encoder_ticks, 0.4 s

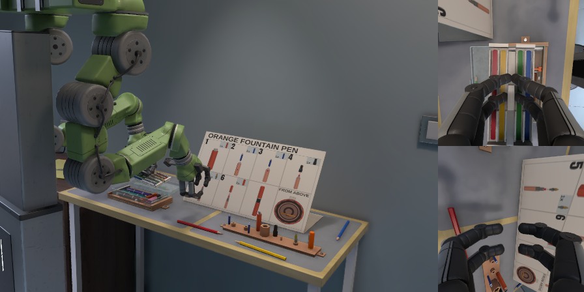R joints -8 -44 34 115 24 -84 17, 415 -153 101, 56 8 -82, 79 23 56, 21, tips 18 -19 131, 18 19 130, -18 19 130, -18 -19 130. L joints -10 -37 49 101 54 -126 67, 388 103 112, 18 -19 -97, -97 -18 -14, 0, tips 18 7 146, 18 -6 146, -18 -12 147, -18 13 147. Torso joints 813. Base. Camera -574 -1180 598, 70 67 -23, 70 -72 4
1962,1551,2434,3356,2324,1095,2239,21,18,-19,131,18,19,130,-18,19,130,-18,-19,130,1933,1632,2611,3195,2661,609,2813,0,18,7,146,18,-6,146,-18,-12,147,-18,13,147,813,0,0,2048

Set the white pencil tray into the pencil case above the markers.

1962,1551,2434,3355,2324,1094,2240,21,18,-18,130,18,19,130,-18,19,130,-18,-19,130,1959,1519,2584,3248,2728,664,2786,0,18,5,145,18,-4,144,-18,-6,144,-18,7,144,813,0,0,2048
